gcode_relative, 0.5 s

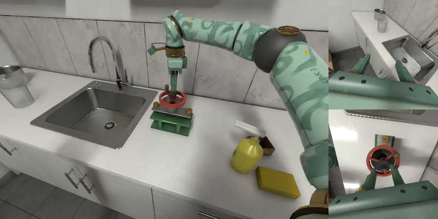R 589 -316 1113, 1 -1 -100, 90 -44 1, 39. L 547 288 1169, 86 7 -50, 9 -100 1, 72. Base. Head -28 38. Camera 140 -38 1400, 70 -37 -62, -46 -89 0

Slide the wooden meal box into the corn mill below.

T1 G91 G1 X0.1 Y0.1 Z0.0
T2 G91 G1 X-0.2 Y-0.1 Z0.1
M100 (base) -61.0 -48.7 0.0
